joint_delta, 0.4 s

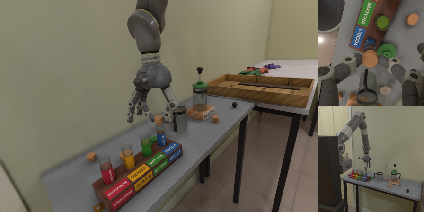R joints 21 42 13 112 -26 34 -14, 547 -90 156, -1 0 -100, 99 15 -1, 26, tips 0 -27 175, 30 95 176, 0 22 177, -30 95 176. Torso joints 931. Base. Camera 250 297 382, 56 -75 -36, -82 -56 -10

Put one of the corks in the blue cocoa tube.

R496512495499500487507485t500514495i500501500m500479492r500500500 B500500500
